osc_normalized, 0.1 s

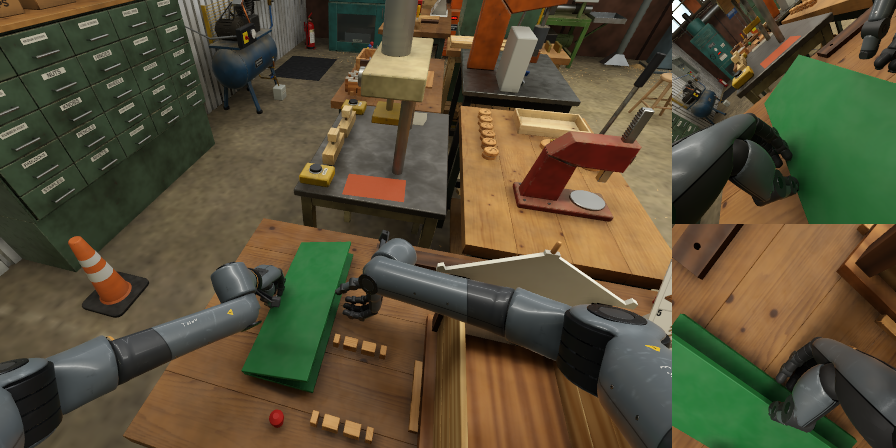R 609 -24 81, 21 81 -55, -14 -53 -83, 26, tips 17 26 124, 25 68 125, 6 68 124, -14 68 121. L 631 165 50, 0 -1 -100, -96 26 -1, 22, tips 17 -27 124, 25 -66 124, 6 -66 125, -14 -66 121. Base. Head 0 43. Camera 132 -1 777, 73 0 -68, 0 -100 0

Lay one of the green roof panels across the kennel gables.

[0.011, 0.064, -0.018, 0.000, 0.000, 0.000, 0.46, 0.000, 0.000, 0.000, 0.000, 0.000, 0.000, 0.000, 0.000, 0.000, 0.000, 0.000, 0.000, 0.000, 0.000, 0.000, 0.000, 0.000, 0.000, 0.53, 0.000, 0.000, 0.000, 0.000, 0.000, 0.000, 0.000, 0.000, 0.000, 0.000, 0.000, 0.000, 0.000, 0.000, 0.000, 0.000, 0.000]
